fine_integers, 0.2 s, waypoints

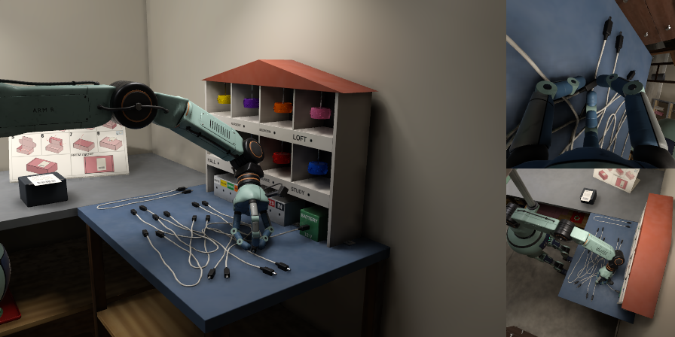R 583 -179 19, -33 -61 -72, -93 11 34, 21, tips 0 -18 146, 17 9 147, -15 10 146. Base. Camera -17 -975 454, 58 78 -24, 80 -59 1
58283,-17927,1919,16939,-16803,2724,2072,0,-1762,14581,1680,936,14661,-1493,1047,14636,0,0,0

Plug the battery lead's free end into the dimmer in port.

58226,-17999,1571,16943,-16716,2715,1106,0,-1395,14699,1041,612,14671,-1243,597,14636,29,28,-2
